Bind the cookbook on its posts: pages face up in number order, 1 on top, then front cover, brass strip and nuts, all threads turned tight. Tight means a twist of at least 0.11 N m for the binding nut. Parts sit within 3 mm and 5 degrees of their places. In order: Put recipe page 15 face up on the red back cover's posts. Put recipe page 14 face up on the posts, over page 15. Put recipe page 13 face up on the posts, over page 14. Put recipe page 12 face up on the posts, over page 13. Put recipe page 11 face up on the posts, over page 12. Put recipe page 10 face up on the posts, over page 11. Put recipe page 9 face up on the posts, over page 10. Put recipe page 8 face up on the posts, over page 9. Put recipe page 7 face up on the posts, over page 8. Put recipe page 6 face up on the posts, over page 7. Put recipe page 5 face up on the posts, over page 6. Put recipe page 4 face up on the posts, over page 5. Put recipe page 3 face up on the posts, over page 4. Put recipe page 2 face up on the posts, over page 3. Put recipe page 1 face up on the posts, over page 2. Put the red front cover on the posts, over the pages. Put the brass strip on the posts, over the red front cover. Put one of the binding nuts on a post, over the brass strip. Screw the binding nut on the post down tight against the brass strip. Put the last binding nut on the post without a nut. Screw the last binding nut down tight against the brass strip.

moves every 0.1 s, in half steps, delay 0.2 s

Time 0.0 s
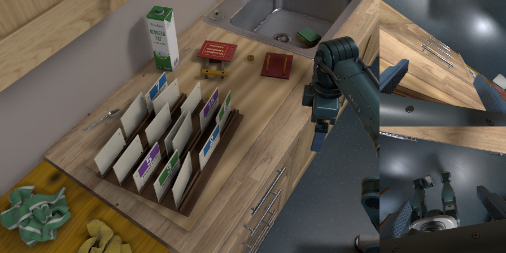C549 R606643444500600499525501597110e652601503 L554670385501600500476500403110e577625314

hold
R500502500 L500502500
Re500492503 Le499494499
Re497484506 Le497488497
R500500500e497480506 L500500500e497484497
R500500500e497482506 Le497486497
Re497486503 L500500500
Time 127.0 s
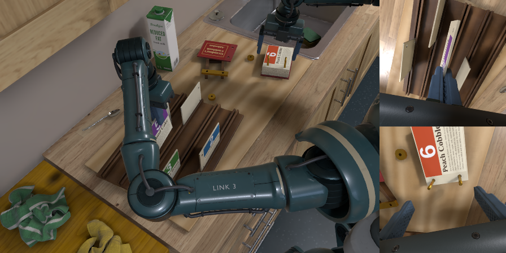C549 R547690480485599502595515474101e628632460 L462671401513599499409512540002e466643333

R465440418505492532500 L579494571493486469500e506496566
R465440418507492534500 L577494573492486468500e512504572
R465440418507490534500 L577494573492486468500e515508572
R466440419507492534500 L577494573491486469500
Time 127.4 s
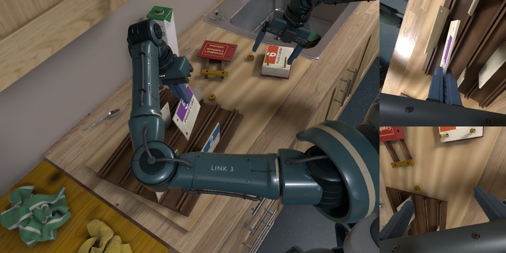C549 R538674459458591505589542483101e637625461 L481670419539592496412538527002e467643353

R467446422507494531500 L574492570489486471500
R464454428505494527500 L573492571489486471500
R456478445505494521500 L566494565492490476500
R448504462505496515500 L557496556492492482500
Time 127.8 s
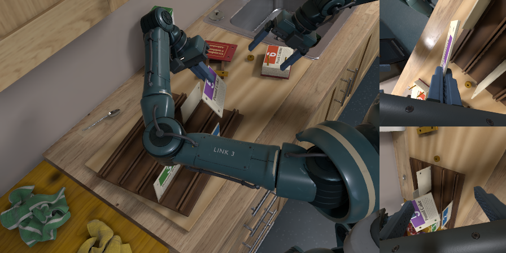C549 R531662442437577506577563490101e637621459 L498668435560580494421560514002e472646369

R449528482 L539496540495494487500
R453538494500498503500 L523498522497498492500
R465532500 L510498510
R477522501
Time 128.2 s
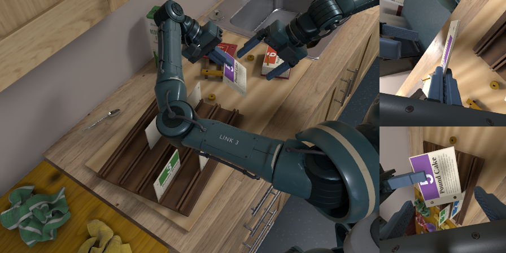C549 R521662435430571506571570494101e630623459 L508667445569572494428569507002e477647377

R490510502
hold
hold
R500500500
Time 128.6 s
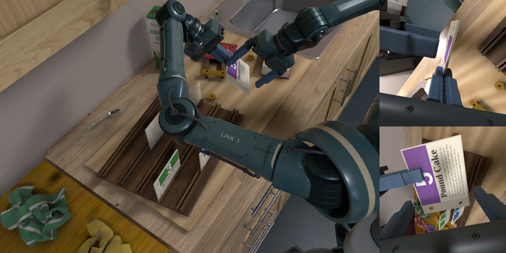C549 R516668435430571506571571494101e625626458 L510667447570571494429571506002e478647378

R499502499
R493508499
R486516500501502501500
R483518501
R484516502499500501483
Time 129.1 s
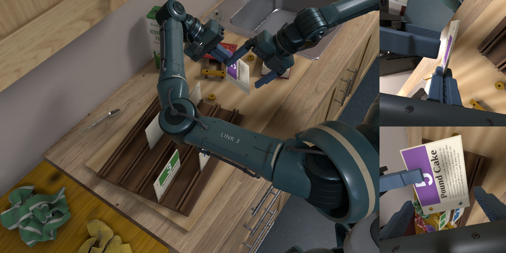C549 R515669435430571506571571494101e623627458 L510667447570571493429571506002e478647378

R490510502499500501500
hold
hold
hold
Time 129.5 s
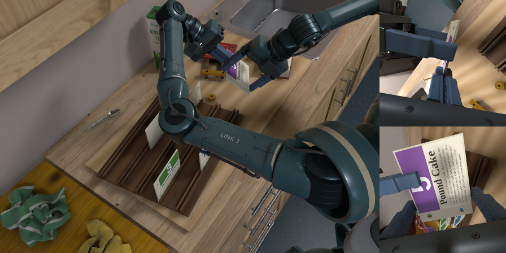C549 R512672435429570506570571494090e621629458 L510667447570571493429571506002e478647378

R500502500500500500493
R500502500500500500504
hold
hold
L500498500500498500511
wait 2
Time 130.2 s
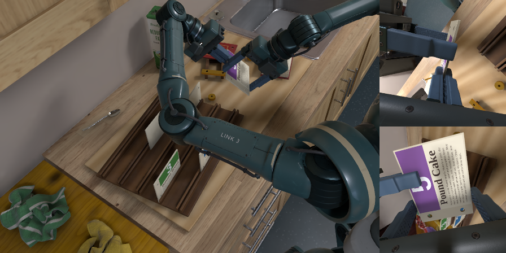C549 R512672435429570506570572494089e621629458 L510667447570571494429570506002e478647378

hold
L500502500
R500498500
hold
hold
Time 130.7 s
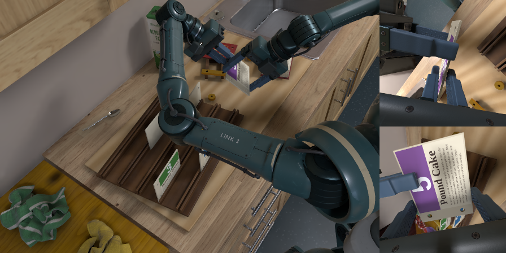C549 R512672435429570506570571494089e621629458 L510667447570571494429570506013e477647378

hold
L493492502500500500511
R501500501 L483482501
R507502510500500497500 L470468502e503472508
R513506521498502493500 L458458504
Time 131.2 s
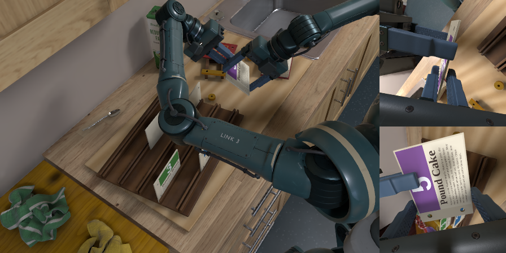C549 R512672435429570506570571494089e621629458 L509667447570571494429570506018e477647378

R528512543495504485500 L452458501501502501500
R541520561494504478500 L453470497504504507500
R550524575494504472500 L454492490506508517500
R558526585492508468500 L451514479509510525500e486482474
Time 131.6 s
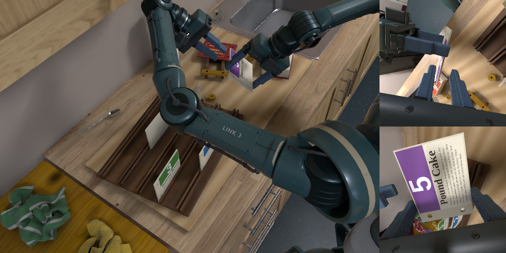C549 R516674442435576506575565491089e625629459 L499658447570572494429570507024e479639381

R559524586492508465500 L442532468512512528500e473484453
R561524584493508463500 L434542460514514529500
R561524584493510463500 L428550454512514531500
R559526586495510465500 L425554451509514531500
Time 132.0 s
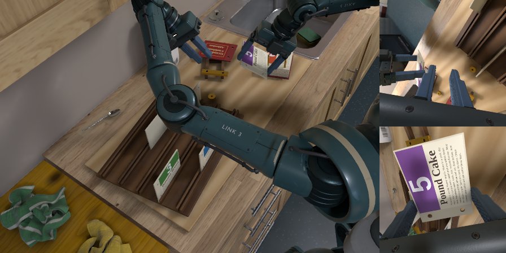C549 R529679460456590504588544483089e629629460 L487662441555584495418554518024e475636373

R561528587495510465500 L421552450509514531500
R559530586495510465500 L422550451509516531500
R553534578498508470500 L425554451507516531500
R547538569499506475500 L426558453507516531500
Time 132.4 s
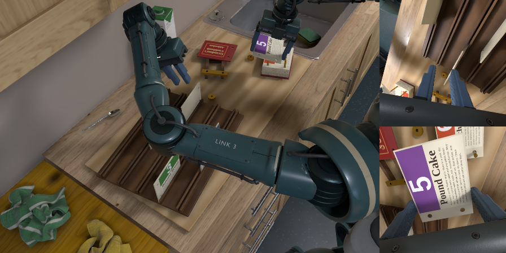C549 R542685479482598501595518475089e624630459 L471673431533594498411532531024e469639360

R534526549499504483500 L435552461505516530500
R521512531500504489500 L445540468505516530500
R509504514e490504496 L465526478502512524500e495496468
Re500496497 L477514487501508517500
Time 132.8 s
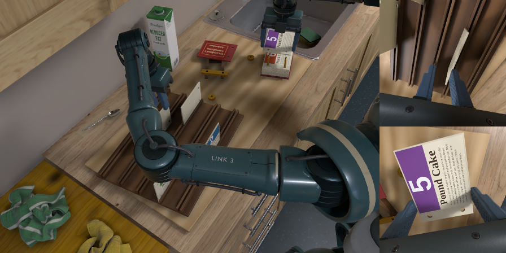C549 R551691492497600500596503471089e620633458 L457684422513599499410513543024e467642351

hold
L499500499501502501500
L500500500
R500500500 L500500500500500500500
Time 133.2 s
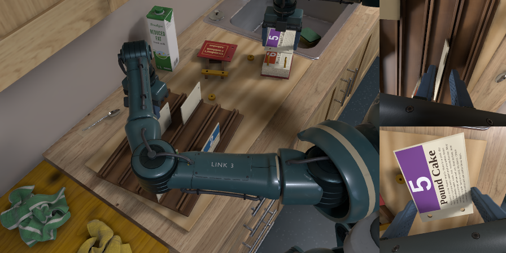C549 R552692493499600501595501470089e618633457 L451687418500600500413500549024e466642346

L500502500500500500494
R498506496 L501514501
R497514492 L500526500
R495516490500498500500 L500536500
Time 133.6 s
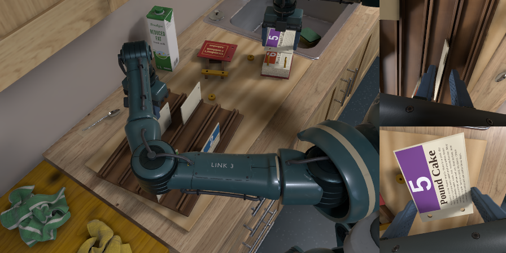C549 R552692493499600501595501470089e618633457 L451688418500600500413500549019e466642345

R497514492 L500542500
R498514493 L499534501
R500514497 L500522500500500500482
R500514500 L500512500
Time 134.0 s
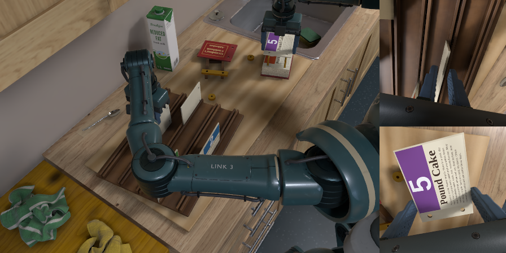C549 R551695492499600500596501471089e619634457 L452695419500600500413500549018e466644345

R500516500
R500516500
R500512500 L500500500
hold
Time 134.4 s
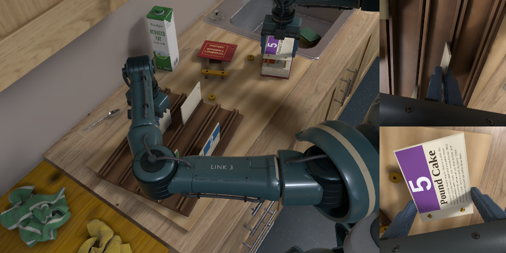C549 R551699491499600500596501471089e619636458 L451698419500600500413500549003e466645345

hold
R500500500
hold
R500502500 L500498500
R500512500 L500488500
R500522500 L500474500
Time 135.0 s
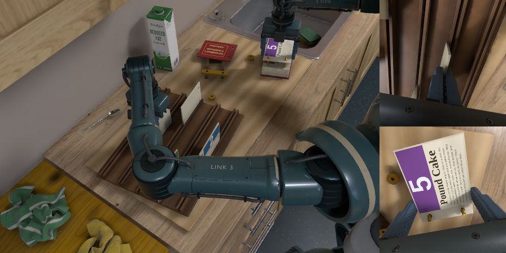C549 R551700491499600500596501471089e619637458 L451698419500600500413500549002e466645345

R500524500 L500456500
R500522500500500500512 L500442500
R500516500 L500448500
L500466500
